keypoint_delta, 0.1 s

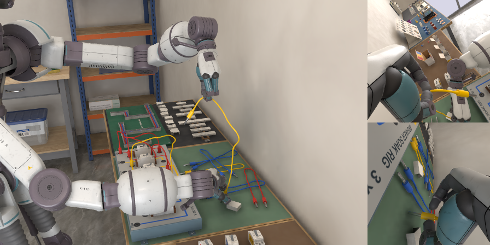R 129 802 1243, 62 73 29, -18 -23 96, 12, tips 24 36 133, 26 81 135, 8 55 93. L 66 444 1260, 1 100 -3, -24 3 97, 0, tips 25 -49 133, 28 -63 134, 9 -56 78. Base. Camera 843, -1 38 92, 100 4 0

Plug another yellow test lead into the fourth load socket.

R502501500499499504501501495t500500500i499500500m500500500 L500500500498500504500500495t503478487i505519486m500500501 B500500500
